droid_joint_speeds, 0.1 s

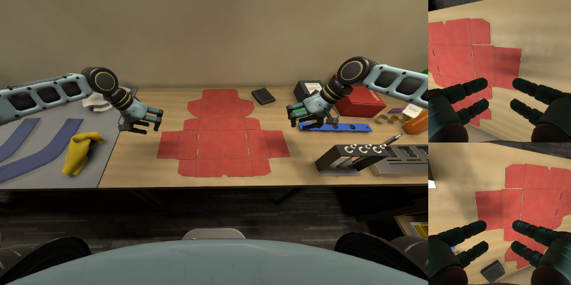R joints 111 64 -122 91 119 -70 -73, 491 -305 142, -2 34 -94, -1 94 34, 34, tips 19 -25 111, 19 25 111, -19 25 111, -19 -25 111. L joints 101 58 -112 98 111 -65 -58, 491 219 128, 0 -34 -94, 0 94 -34, 33, tips 19 25 110, 19 -24 110, -19 -24 110, -19 24 110. Torso joints 694. Base. Head -1 56. Camera 125 -2 582, 55 -1 -83, -1 -100 0

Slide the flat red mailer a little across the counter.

[-0.58, -0.26, 0.04, -0.40, 0.07, 0.44, -0.28, 0.67, 0.000, 0.000, 0.000, 0.000, 0.000, 0.000, 0.000, 0.000, 0.000, 0.000, 0.000, 0.000, -0.47, -0.25, -0.02, -0.42, -0.05, 0.34, -0.25, 0.68, 0.000, 0.000, 0.000, 0.000, 0.000, 0.000, 0.000, 0.000, 0.000, 0.000, 0.000, 0.000, 0.000, 0.000, 0.000, 0.00, 0.00, 0.00]
